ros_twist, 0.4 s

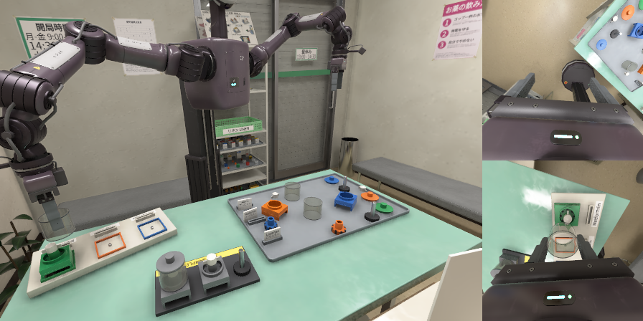R 78 -730 159, 0 0 -100, -96 26 0, 57. L 482 284 377, 0 0 -100, 0 -100 0, 110. Base. Camera 698 -882 452, -51 79 -35, 85 53 -5

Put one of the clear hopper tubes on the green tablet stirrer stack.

right_twist: {linear: {x: -0.049, y: -0.045, z: -0.102}, angular: {x: 0.00, y: 0.00, z: 0.00}}
right_gripper: {position: 0.047}
left_twist: {linear: {x: 0.000, y: -0.001, z: 0.000}, angular: {x: 0.00, y: 0.00, z: 0.00}}
left_gripper: {position: 0.110}
cmd_vel: {linear: {x: 0.000, y: 0.000}, angular: {z: 0.000}}
